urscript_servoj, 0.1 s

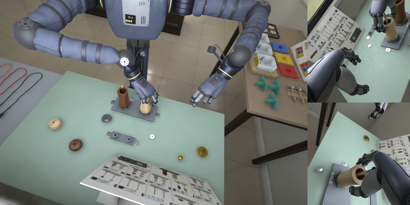R joints 87 23 -103 113 55 -50 47, 437 61 125, 0 -2 -100, 55 84 -2, 58, tips 15 10 124, 24 83 125, 6 83 125, -10 41 64, -22 39 59. L joints 102 79 -108 114 102 -48 -21, 472 298 193, 0 0 -100, -64 77 0, 66, tips 15 -6 124, 24 -87 125, 7 -87 126, -10 -40 66, -21 -39 60. Torso joints 771. Base. Camera 847 41 711, -55 8 -83, 1 100 9
servoj([1.5200, 0.3934, -1.8057, 1.9722, 0.9639, -0.8749, 0.8176]) # right
rq_move(101) # right
set_thumb([0.015, 0.010, 0.124]) # right
set_index([0.024, 0.083, 0.125]) # right
set_middle([0.006, 0.083, 0.125]) # right
set_ring([-0.010, 0.041, 0.064]) # right
set_little([-0.022, 0.039, 0.059]) # right
servoj([1.7834, 1.3779, -1.8828, 1.9853, 1.7857, -0.8461, -0.3730]) # left
rq_move(81) # left
set_thumb([0.015, -0.006, 0.124]) # left
set_index([0.024, -0.087, 0.125]) # left
set_middle([0.007, -0.087, 0.126]) # left
set_ring([-0.010, -0.040, 0.066]) # left
set_little([-0.021, -0.039, 0.060]) # left
set_torso([0.771])
set_base([0.000, 0.000, 0.0000])

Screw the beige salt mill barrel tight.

servoj([1.5885, 0.4052, -1.8725, 1.8938, 1.2839, -0.6646, 0.3340]) # right
rq_move(100) # right
set_thumb([0.015, 0.011, 0.124]) # right
set_ring([-0.010, 0.041, 0.065]) # right
set_little([-0.021, 0.039, 0.059]) # right
servoj([1.7843, 1.3774, -1.8824, 1.9861, 1.7848, -0.8476, -0.3709]) # left
set_thumb([0.016, -0.006, 0.124]) # left
set_little([-0.021, -0.039, 0.059]) # left
